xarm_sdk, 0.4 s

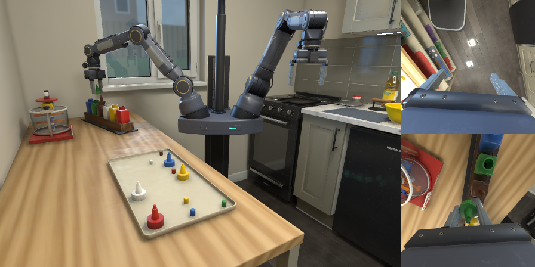R -21 -712 212, 0 0 -100, -89 46 0, 40. L 430 309 305, 0 0 -100, 0 100 0, 110. Base. Camera 1411 -102 395, -96 0 -29, 0 100 0
right.set_servo_cartesian([-21.3, -711.5, 211.7, -179.9, -0.2, -117.4])
right.set_gripper_position(307)
left.set_servo_cartesian([429.6, 309.3, 305.5, -180.0, -0.1, -180.0])
left.set_gripper_position(850)
base.move(0.0, 0.0, 0.0)

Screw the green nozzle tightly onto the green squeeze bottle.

right.set_servo_cartesian([-22.5, -713.9, 210.1, -179.8, -0.1, -117.4])
right.set_gripper_position(238)
left.set_servo_cartesian([428.2, 306.8, 306.5, -180.0, -0.1, -180.0])
base.move(-82.8, -45.2, 0.0)
